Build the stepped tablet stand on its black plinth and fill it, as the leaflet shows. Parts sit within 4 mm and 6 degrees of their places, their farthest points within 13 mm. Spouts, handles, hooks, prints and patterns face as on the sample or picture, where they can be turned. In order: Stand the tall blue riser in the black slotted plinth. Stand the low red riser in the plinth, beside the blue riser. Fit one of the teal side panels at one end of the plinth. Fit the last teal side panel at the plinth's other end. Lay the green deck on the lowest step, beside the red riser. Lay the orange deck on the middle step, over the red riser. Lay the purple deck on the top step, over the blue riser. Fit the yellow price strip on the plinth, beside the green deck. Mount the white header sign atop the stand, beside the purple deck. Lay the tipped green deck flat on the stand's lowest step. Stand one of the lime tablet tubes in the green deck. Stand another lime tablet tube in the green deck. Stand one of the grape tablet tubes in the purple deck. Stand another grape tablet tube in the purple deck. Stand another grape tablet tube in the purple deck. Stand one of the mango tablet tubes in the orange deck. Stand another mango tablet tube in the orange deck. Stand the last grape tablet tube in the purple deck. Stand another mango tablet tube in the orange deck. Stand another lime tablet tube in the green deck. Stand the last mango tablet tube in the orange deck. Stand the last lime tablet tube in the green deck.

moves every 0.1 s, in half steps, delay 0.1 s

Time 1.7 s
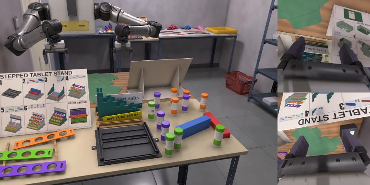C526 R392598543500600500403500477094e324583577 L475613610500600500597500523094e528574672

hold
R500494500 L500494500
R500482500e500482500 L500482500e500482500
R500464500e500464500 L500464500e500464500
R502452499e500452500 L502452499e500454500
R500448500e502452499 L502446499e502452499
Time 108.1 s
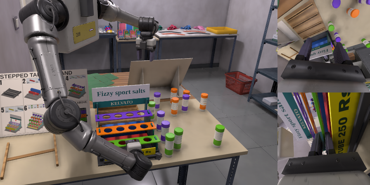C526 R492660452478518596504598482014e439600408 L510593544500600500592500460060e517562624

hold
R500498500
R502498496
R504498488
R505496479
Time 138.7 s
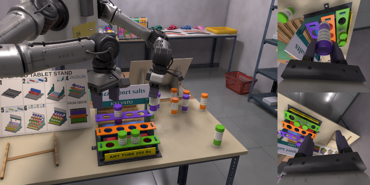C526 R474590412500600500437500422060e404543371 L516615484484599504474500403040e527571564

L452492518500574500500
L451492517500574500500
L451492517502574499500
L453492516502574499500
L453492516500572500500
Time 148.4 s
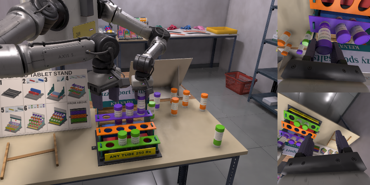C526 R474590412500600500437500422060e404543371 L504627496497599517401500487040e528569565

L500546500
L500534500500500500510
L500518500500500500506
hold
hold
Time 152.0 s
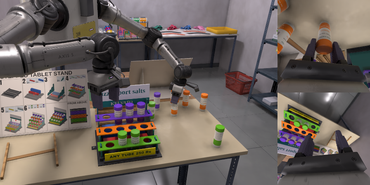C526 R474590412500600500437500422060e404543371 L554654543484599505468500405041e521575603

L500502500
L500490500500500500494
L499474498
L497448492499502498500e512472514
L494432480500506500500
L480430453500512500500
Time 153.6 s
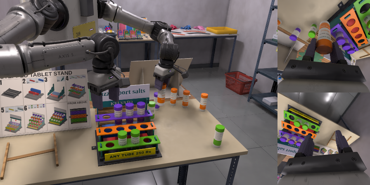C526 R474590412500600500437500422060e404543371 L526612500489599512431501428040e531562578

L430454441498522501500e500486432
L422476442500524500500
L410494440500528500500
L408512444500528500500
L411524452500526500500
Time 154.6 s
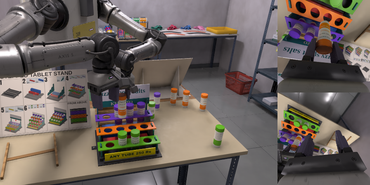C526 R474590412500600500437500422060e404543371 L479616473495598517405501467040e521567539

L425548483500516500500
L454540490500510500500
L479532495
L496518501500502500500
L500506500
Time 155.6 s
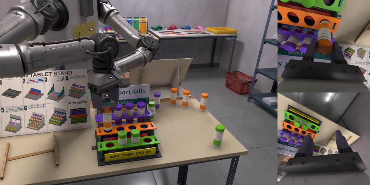C526 R474590412500600500437500422060e404543371 L466629469497599516402500478040e512575530

L500544500
L499552498
L500554500
L500546500
L500534500498500501510
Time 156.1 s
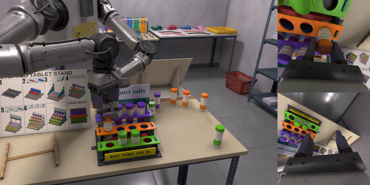C526 R474590412500600500437500422060e404543371 L466641469497599516402500478040e509580531

L500518500498500501506
hold
hold
L500498500
L500484500
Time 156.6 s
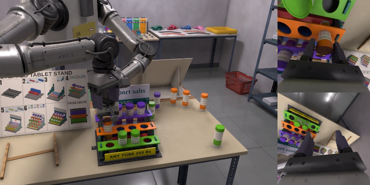C526 R474590412500600500437500422060e404543371 L466645470496599515402500478046e508582532

L502468499
L506448501500498500500
L517436503500496500513
L544442511502490499500
L572458521502484499500
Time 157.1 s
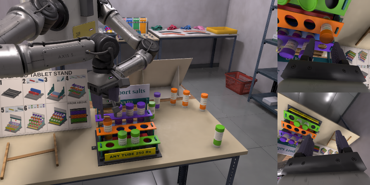C526 R474590412500600500437500422060e404543371 L469633470496599515403499476046e511578532

L596474531500478500500
L610484536500472500500
L614494543500470500500
L614498546500470500500
L611502552500470500500
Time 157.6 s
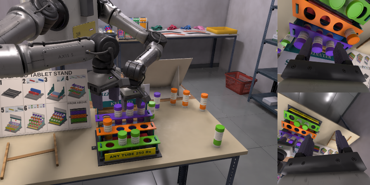C526 R474590412500600500437500422060e404543371 L495628479493599514411500454059e522572548

L609502556500470500500
L607502560500470500500
L604502567500470500500
L599508570500470500500
L595516575502468499500
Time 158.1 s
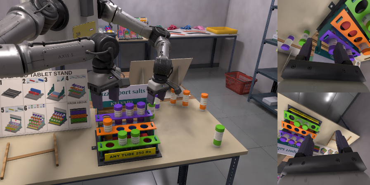C526 R474590412500600500437500422060e404543371 L524628495489599511427499432059e529568568

L590520579502468499500
L587522584500470500500
L583522589500470500500
L580522591500470500500
L575522594500470500500
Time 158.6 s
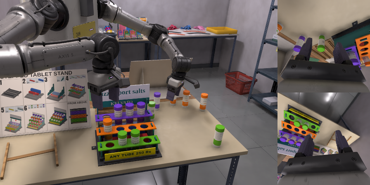C526 R474590412500600500437500422060e404543371 L547634517486599508449500414059e529567587

L570522598500470500500
L565522601500470500500e490492556
L561522603500470500500e489494551
L558520606502470499500e488494550
L551522606500472500500e486498546
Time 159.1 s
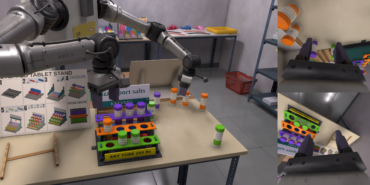C526 R474590412500600500437500422060e404543371 L565640544483599504475499403059e526566602

L544520603500474500500e485498542
L537516593500478500500
L525512568502484499500
L515508543500490500500
L507504517500496500500
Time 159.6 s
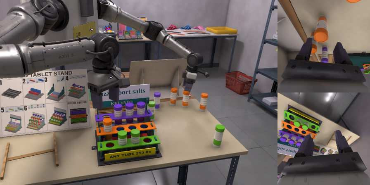C526 R474590412500600500437500422060e404543371 L574644567483599501495500400059e522566612

hold
hold
hold
L497518499500500500493
L497538499502500499500
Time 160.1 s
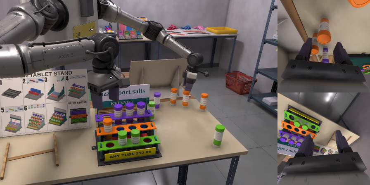C526 R474590412500600500437500422060e404543371 L575644568483599500496500400059e522566612

L497548499
L499544498
L500526500500500500482
hold
L501500502
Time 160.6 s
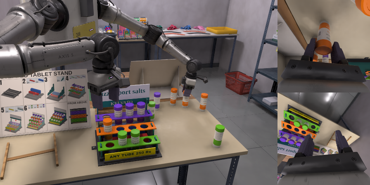C526 R474590412500600500437500422060e404543371 L574654568483599501496500400040e522571608

hold
hold
L501498502500500500494
L501484502
L501468497
L498446489
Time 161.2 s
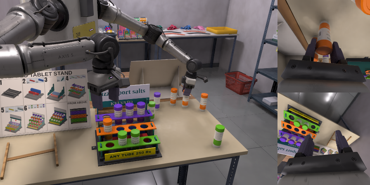C526 R474590412500600500437500422060e404543371 L574652568483599501496500400040e521571608

L493434476500502500500
L484438445500504500500e511472502
L474450416500504500500e516480481
L462458395500506500500e519488468
L456460390500506500500e519494460
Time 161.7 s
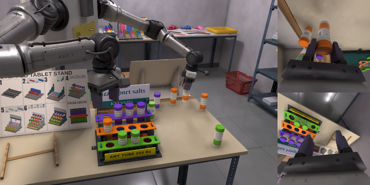C526 R474590412500600500437500422060e404543371 L570638555484599501493500400040e524564610

L451456390498506501500e518494456
L446456394498506501500
L441456397500506500500
L437456398500506500500
L432454401500506500500
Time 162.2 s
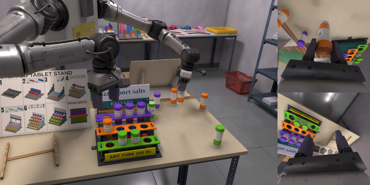C526 R474590412500600500437500422060e404543371 L556626527484599502488500401040e528563599

L428454406500506500500
L423454412498506501500e512492443
L419454415498508501500e511490439
L416454420500508500500
L410454421500506500500
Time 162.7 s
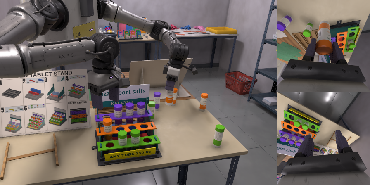C526 R474590412500600500437500422060e404543371 L536614503484599503481500402040e531562584

L404456428501506502500
L403458433501506502500
L402468439498506501500
L404482445498506501500
L411508455500506500500
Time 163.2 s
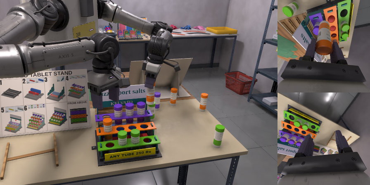C526 R474590412500600500437500422060e404543371 L511604484484599504476500403040e531561565

L417530460500504500500
L416556466500504500500
L414570467500506500500
L416574470
L427568475498504501500
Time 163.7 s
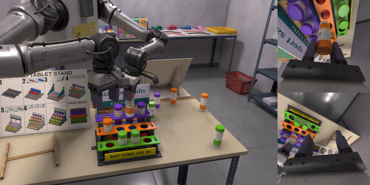C526 R474590412500600500437500422060e404543371 L488617474485599505471501404040e524570550

L452554487
L479538495
L496520498
hold
hold
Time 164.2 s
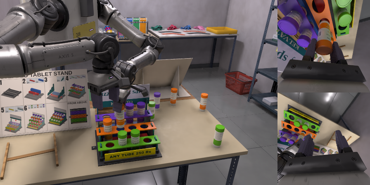C526 R474590412500600500437500422060e404543371 L479628472484599505470500405040e518578545

hold
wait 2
L501510502
L501522502
L501536502
L501544502498500501500
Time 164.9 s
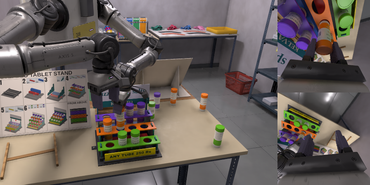C526 R474590412500600500437500422060e404543371 L479631472484599505470500405040e517579545

L500554500
L500556500
L500546500
L500534500500500500510
L500516500500500500506
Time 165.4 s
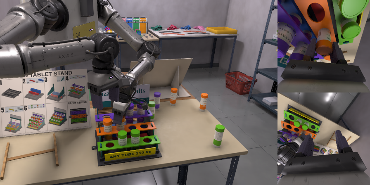C526 R474590412500600500437500422060e404543371 L479644472483599504470499405040e514584546

L500504500
hold
hold
hold
L500498500
L500484500
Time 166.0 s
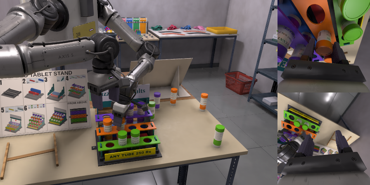C526 R474590412500600500437500422060e404543371 L479645472483599504470499405046e513585546

L500466500
L502436499
L501412502500500500513e528458495
L510406515500496500500
L520412532502492499500
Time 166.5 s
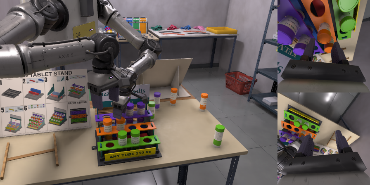C526 R474590412500600500437500422060e404543371 L479633472483599504470499405046e517580546

L528412551503486501500
L536414563501482502500
L542434571500480500500
L542458575500478500500
L548482588501474502500
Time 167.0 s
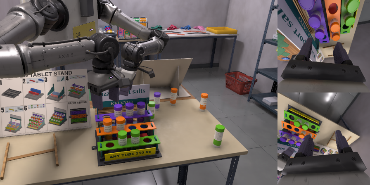C526 R474590412500600500437500422060e404543371 L487611485484599502483499401059e527570560

L559496600501470502500
L564502611502468499500
L564502611502468499500
L562502608502470499500
L557504601501472502500
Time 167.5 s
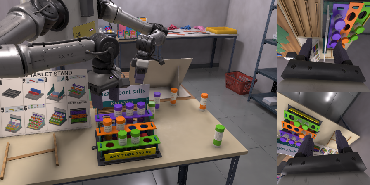C526 R474590412500600500437500422060e404543371 L502608512484599498510499401059e528566592

L551522589500474500500
L544546579500478500500
L543568573502478499500
L545582576502478499500
L546588580500478500500
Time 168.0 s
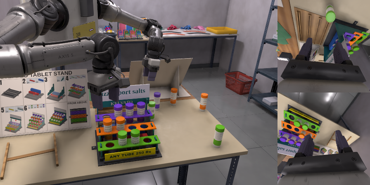C526 R474590412500600500437500422060e404543371 L515617535484599494533500405059e519564619

L546588580500478500500
L544582574500478500500
L538574566502480499500
L528554548502486499500
L518532529500492500500
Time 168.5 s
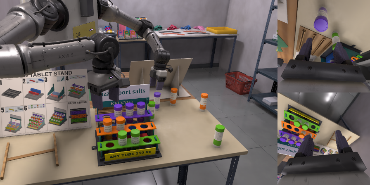C526 R474590412500600500437500422060e404543371 L527639555485599492551500414059e509567632

L509514513
hold
hold
hold
hold
L499508498500500500493
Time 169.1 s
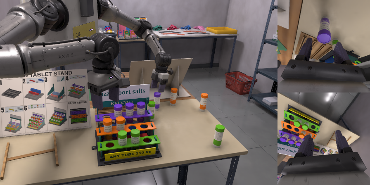C526 R474590412500600500437500422060e404543371 L529644559486599491554500416059e508567634

L498520497
L496536498
L498546501
L500540500
L502526499499500498482e503506491
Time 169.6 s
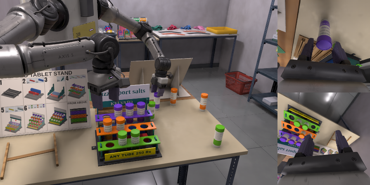C526 R474590412500600500437500422060e404543371 L529652559485599491554500416052e507570632

L500514500
hold
hold
L500500500
L500488500502500499493
L499470498502500499504
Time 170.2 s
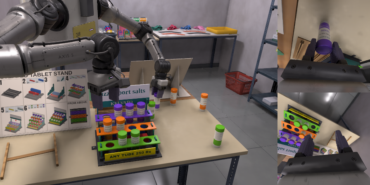C526 R474590412500600500437500422060e404543371 L529654559486599491554500416041e508571631

L494446495500504500500
L487428485500512500500
L469418465501526502500
L451414446501540502500
L443412438500546500500
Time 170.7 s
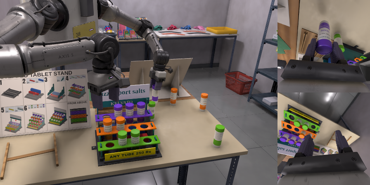C526 R474590412500600500437500422060e404543371 L524637554485599493542500409041e509566632

L440410437500548500500
L440410437498548501500
L440412434499548503500
L440412434501550502500
L440412434500550500500e553478410
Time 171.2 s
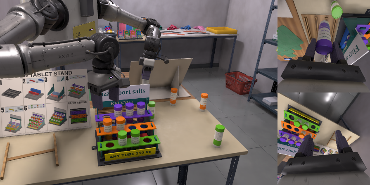C526 R474590412500600500437500422060e404543371 L508613537483599500499500400041e519563620

L440412434500550500500e551472402
L441414436501548502500e546470391
L443416435501548502500e541468387
L443422438498546501500e530466382
L441442436498548501500e525454381
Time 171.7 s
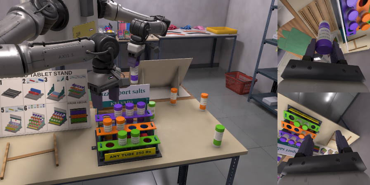C526 R474590412500600500437500422060e404543371 L493591520485599508455501411041e532556593

L439468433500550500500e516452375
L432486423500556500500e500470362
L423496417501564502500e483488352
L423500417501564502500e474476356
L433508424500556500500e470464375
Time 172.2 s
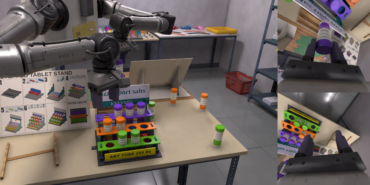C526 R474590412500600500437500422060e404543371 L474585500491598515417501445041e534547558

L450530442497542499500e472486413
L466558461498528501500e473524446
L476588473498520501500
L482608478500516500500
L488612486500510500500
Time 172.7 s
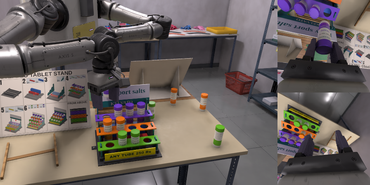C526 R474590412500600500437500422060e404543371 L464599488496599517403501474041e526548536

L494602492498506501500
L499576498e485554510
L500546500e488542511
L500520500500500500500e493522505
L502506499
